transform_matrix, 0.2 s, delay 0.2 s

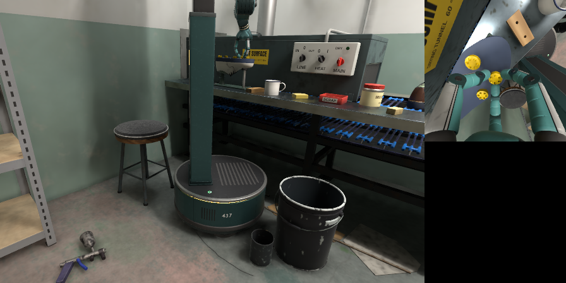R 163 340 884, -1 0 -100, -65 -76 1, 22, tips 0 -19 152, 17 10 152, -17 10 152. Base. Camera -197 -1219 910, 11 93 -35, 99 -11 3
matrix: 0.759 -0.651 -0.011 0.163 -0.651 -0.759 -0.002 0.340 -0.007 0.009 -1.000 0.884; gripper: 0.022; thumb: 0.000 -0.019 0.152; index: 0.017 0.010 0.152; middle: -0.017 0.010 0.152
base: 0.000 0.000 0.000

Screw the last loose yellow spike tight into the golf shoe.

matrix: -0.088 -0.996 -0.007 0.164 -0.996 0.088 -0.002 0.340 0.002 0.006 -1.000 0.884; gripper: 0.008; thumb: 0.000 -0.014 0.149; index: 0.010 0.005 0.148; middle: -0.009 0.005 0.148
